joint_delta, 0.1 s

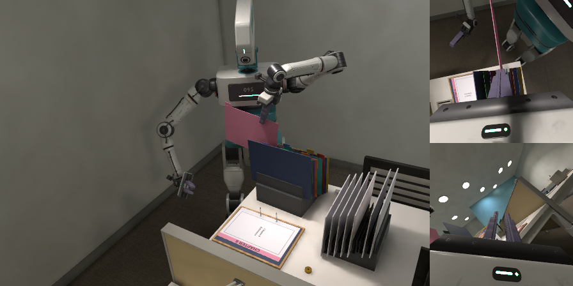R joints 30 50 -95 67 69 84 54, 493 -287 850, 81 42 41, 55 -30 -78, 20. L joints 128 32 -104 99 -40 85 -59, 362 67 1139, -21 -25 -94, -84 53 5, 0. Torso joints 369. Base. Camera 1846 84 1891, -86 -15 -50, -11 99 -11

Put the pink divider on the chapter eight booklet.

R466520502474468596463500 L512453520506542464545499 B500500500
